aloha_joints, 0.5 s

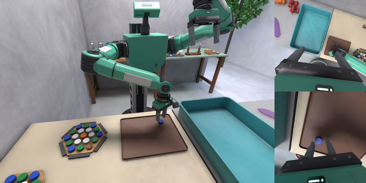R joints 95 28 -107 95 -87 75 45, 598 -101 830, -1 0 -100, 36 -93 0, 39. L joints 117 21 -80 86 93 -102 62, 620 60 1229, 39 1 -92, -4 -100 -3, 110. Torso joints 550. Base. Camera 1081 -391 1313, -83 26 -50, 30 95 -1
[2.049, 0.373, -1.402, 1.495, 1.625, -1.782, 1.090, 1.00, 1.657, 0.484, -1.868, 1.657, -1.513, 1.314, 0.789, 0.36, 0.550, 0.000, 0.000, 0.000]

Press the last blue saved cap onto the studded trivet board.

[2.046, 0.375, -1.404, 1.501, 1.623, -1.779, 1.093, 1.00, 1.636, 0.465, -1.868, 1.641, -1.530, 1.301, 0.797, 0.36, 0.554, 0.000, 0.000, 0.000]
